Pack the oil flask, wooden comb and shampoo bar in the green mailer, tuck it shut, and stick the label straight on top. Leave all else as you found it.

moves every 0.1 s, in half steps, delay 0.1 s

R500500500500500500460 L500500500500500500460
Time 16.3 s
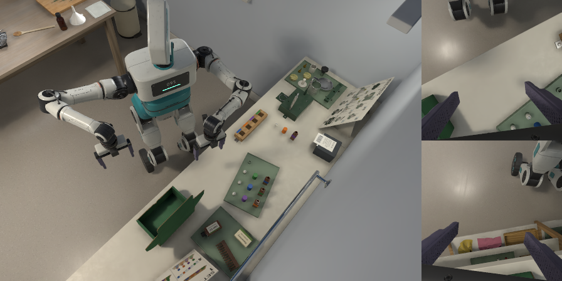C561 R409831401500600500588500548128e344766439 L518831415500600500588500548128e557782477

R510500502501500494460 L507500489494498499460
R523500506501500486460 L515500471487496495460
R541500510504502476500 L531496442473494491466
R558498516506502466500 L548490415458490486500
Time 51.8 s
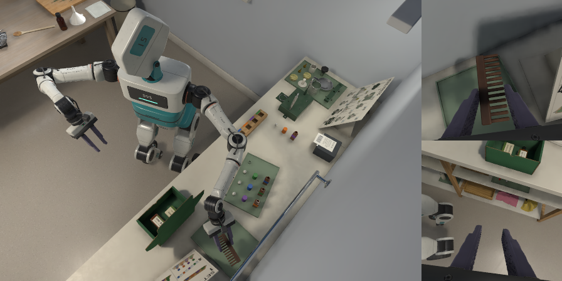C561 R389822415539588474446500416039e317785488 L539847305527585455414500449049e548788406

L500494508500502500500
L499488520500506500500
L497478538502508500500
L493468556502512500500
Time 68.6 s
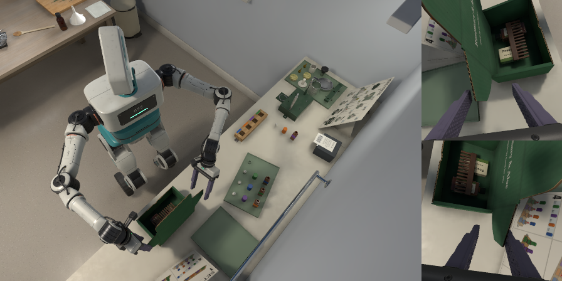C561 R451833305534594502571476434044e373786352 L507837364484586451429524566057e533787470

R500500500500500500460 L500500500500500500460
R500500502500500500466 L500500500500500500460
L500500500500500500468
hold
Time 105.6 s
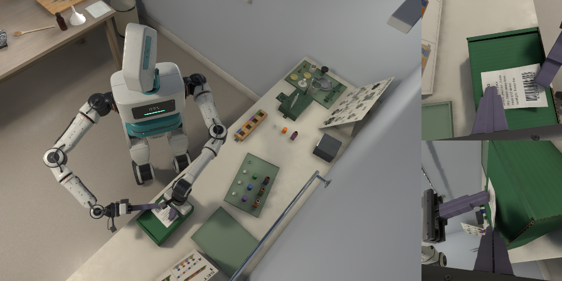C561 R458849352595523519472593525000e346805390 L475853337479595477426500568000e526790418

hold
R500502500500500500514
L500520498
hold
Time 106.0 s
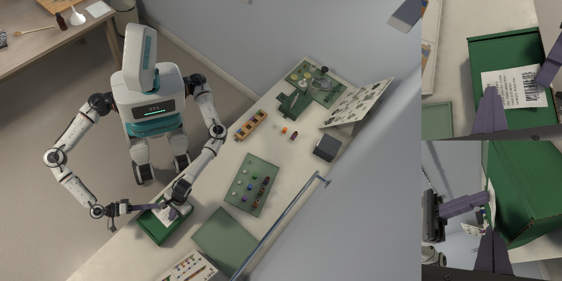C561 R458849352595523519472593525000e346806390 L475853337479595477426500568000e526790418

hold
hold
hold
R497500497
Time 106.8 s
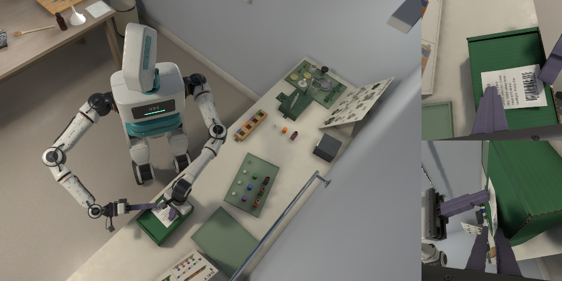C561 R454848351595524519472593525014e343805392 L475853337479595477426500568000e526790418

R443478490
R438468493e469474519
R433458496
R435456498 L500514498
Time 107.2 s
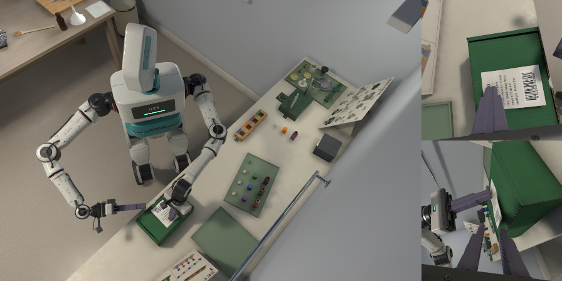C561 R441842350596523519473593526049e336800397 L475853337479595477426500568000e526790418

R445462499 L500506500
R459470498500498500500 L492498508
R473480500 L476494523
R485490501 L466496531
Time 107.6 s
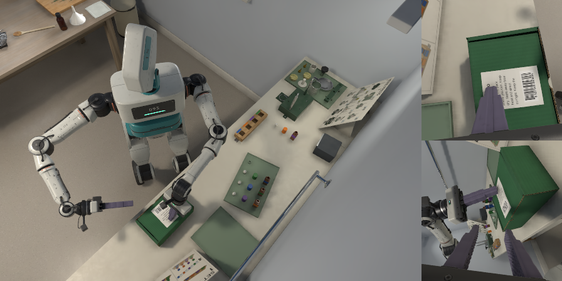C561 R429834350595523519473593526050e331797401 L473853339479595477426500568000e527790418

L468504529
L479512520
L490518508
L497520503
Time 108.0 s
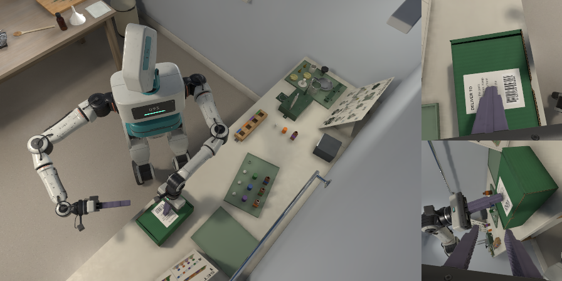C561 R428833350595523519473593525050e331797401 L468853344479595477426500567000e528790419

hold
L497520503
hold
L497514503
L497506503
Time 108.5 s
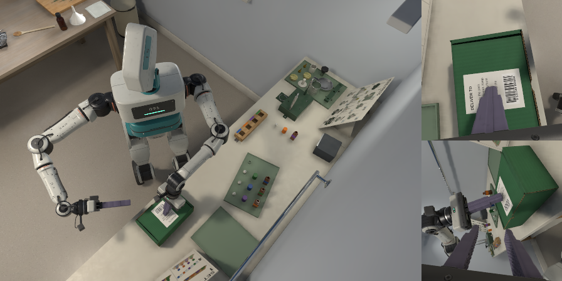C561 R428833350595523519473593525050e331797401 L468853344479595476426501567000e528790419

L487498511
L471494526
L465496533
L470504530
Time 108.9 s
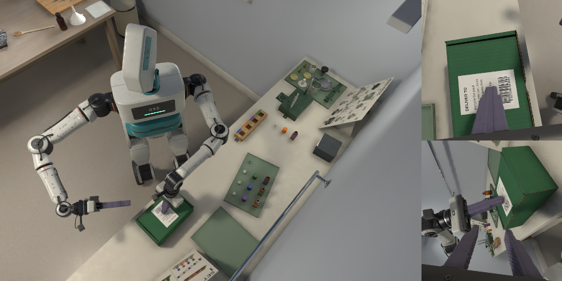C561 R428833350595523519473593525050e331797401 L464852347479595477426500568000e528789419

R500500500 L479512518
L490518508
L497518503
L497520503
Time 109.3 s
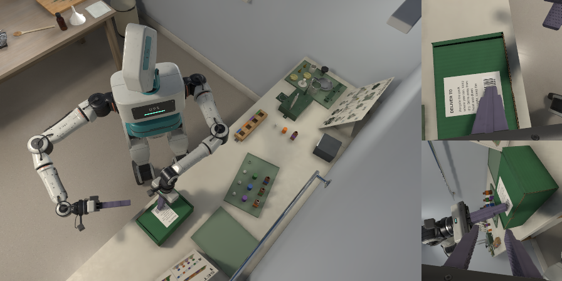C561 R428833350595523519473593525050e331797401 L460853350479595476426501567000e528789419

hold
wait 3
R499502498
R499502496
hold
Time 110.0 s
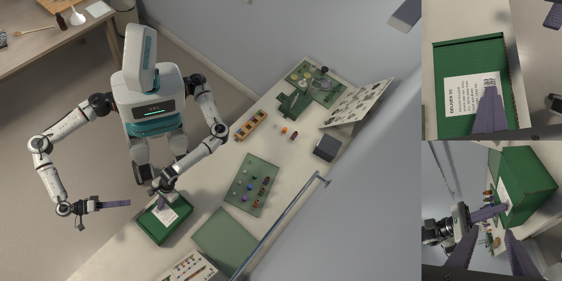C561 R428833350595523519473593525050e331797401 L460853350479595476426501567000e528789419

hold
hold
L499510506
L502498511502502500540
L507478522502502500540
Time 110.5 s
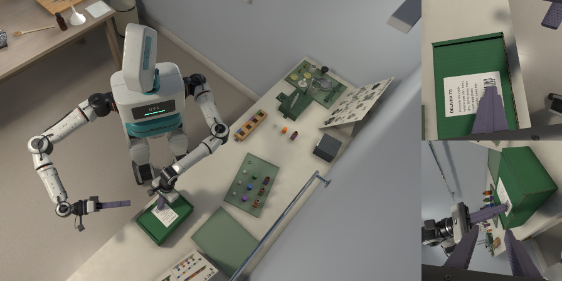C561 R428833350595523519473593526050e331797401 L460853351479595477427500568000e529789419

L512454534502500500540
L516444553502500500540
L518446568500500500540
L518454568
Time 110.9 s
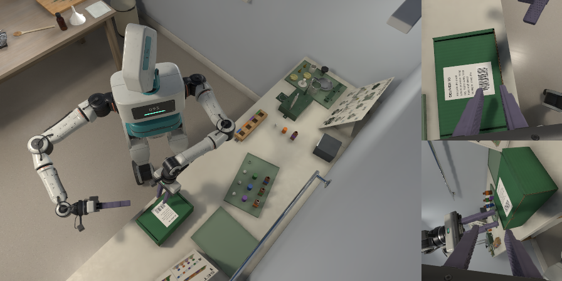C561 R428833350595523519473593525050e331797401 L464842362479595477427500568050e538783424

L515462557e533470525
L509474539
L504484524
L503494511
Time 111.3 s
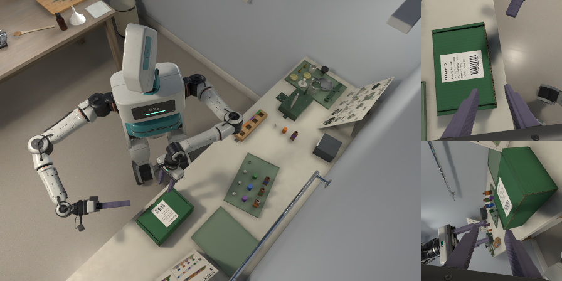C561 R428833350595523519473593525050e331797401 L466836372479595477426500568050e544778428

L501498502
hold
hold
hold
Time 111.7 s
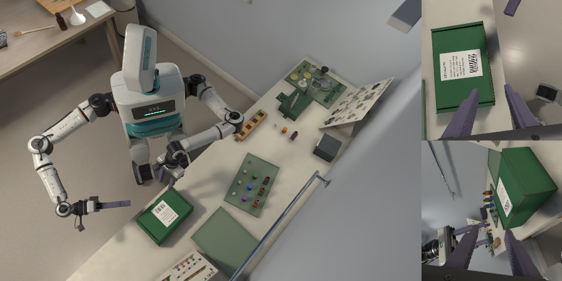C561 R428833350595523519473593525050e331797401 L466836372479595477426500568050e544778428

hold
hold
hold
hold
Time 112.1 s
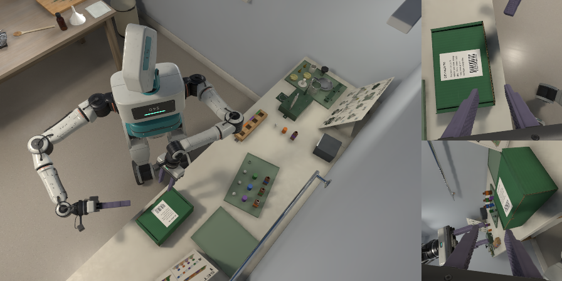C561 R428833350595523519473593525050e331797401 L466836372479595477427500568050e544778428

hold
hold
hold
hold
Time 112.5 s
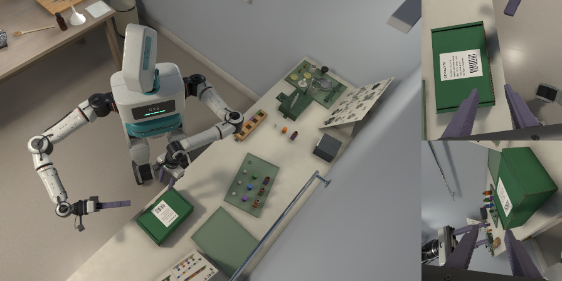C561 R428833350595523519473593525050e331797401 L466836372479595477427500568050e544778428

done
